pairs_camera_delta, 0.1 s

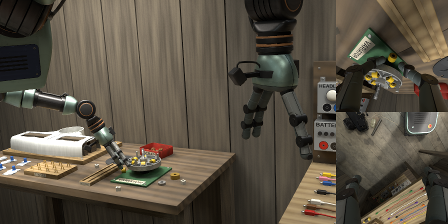R 185 47 695, 7 98 21, -39 -16 91, 126, tips 0 -75 146, 12 74 147, -12 74 147. L -171 186 1484, 53 83 16, -27 -2 96, 54, tips 0 22 146, 12 -21 147, -12 -78 145. Base. Camera 1323, -7 -98 -21

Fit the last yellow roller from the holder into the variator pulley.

R: position x=+0 y=+0 z=+0 rotation rx=+0.0 ry=+0.0 rz=-0.1 | L: position x=+3 y=+5 z=+1 rotation rx=+0.0 ry=+0.5 rz=+0.2 grip=-1 thumb thumb_x=+0 thumb_y=+0 thumb_z=+0 index index_x=+0 index_y=+0 index_z=+0 middle middle_x=+0 middle_y=+0 middle_z=+0 | base forward=+0 left=+0 turn_left=+0.0
